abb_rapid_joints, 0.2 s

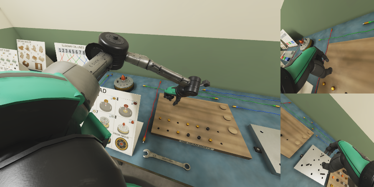R joints 71 47 -41 75 74 -81 -12, 601 -301 305, 1 0 -100, 87 50 1, 31, tips 15 23 124, 24 70 125, 6 70 125, -10 40 66, -21 39 60. L joints 98 37 -117 96 61 -88 128, 515 223 104, 1 0 -100, -45 -89 -1, 13, tips 15 -27 124, 15 -67 126, 6 -44 74, -10 -40 66, -21 -39 60. Torso joints 368. Base. Head 43 40. Camera 72 58 554, 54 52 -66, 69 -73 -2
T_ROB_R: MoveAbsJ [70.8,47.1,-40.6,75.5,73.6,-81.1,-12.4], vmax, fine, tool0;
T_ROB_R: g_MoveTo 31.4;
T_ROB_R: Set_thumb [14.6,23.3,124.4];
T_ROB_R: Set_index [23.7,69.5,125.1];
T_ROB_R: Set_middle [5.9,69.9,124.9];
T_ROB_R: Set_ring [-9.9,40.4,65.7];
T_ROB_R: Set_little [-21.4,38.6,59.8];
T_ROB_L: MoveAbsJ [98.2,36.8,-117.3,96.4,61.5,-87.8,128.4], vmax, fine, tool0;
T_ROB_L: g_MoveTo 12.6;
T_ROB_L: Set_thumb [14.8,-27.5,124.1];
T_ROB_L: Set_index [15.0,-66.6,125.7];
T_ROB_L: Set_middle [6.5,-43.5,73.9];
T_ROB_L: Set_ring [-9.6,-40.2,65.9];
T_ROB_L: Set_little [-21.0,-38.9,59.5];
Set_torso [367.9];
Set_base [0.0,0.0,0.0];
Set_head [43.4,40.4];

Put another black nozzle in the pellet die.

T_ROB_R: MoveAbsJ [70.4,47.3,-40.6,75.7,73.6,-80.8,-12.4], vmax, fine, tool0;
T_ROB_R: Set_thumb [14.5,23.4,123.7];
T_ROB_R: Set_ring [-10.0,40.4,65.7];
T_ROB_R: Set_little [-21.1,38.6,59.9];
T_ROB_L: MoveAbsJ [95.4,29.8,-115.2,98.5,62.3,-92.2,135.6], vmax, fine, tool0;
T_ROB_L: g_MoveTo 12.5;
T_ROB_L: Set_thumb [14.9,-26.9,124.1];
T_ROB_L: Set_index [14.9,-66.3,125.6];
T_ROB_L: Set_middle [6.3,-43.6,73.8];
T_ROB_L: Set_ring [-9.6,-40.1,65.8];
T_ROB_L: Set_little [-20.8,-38.8,59.6];
Set_torso [371.5];
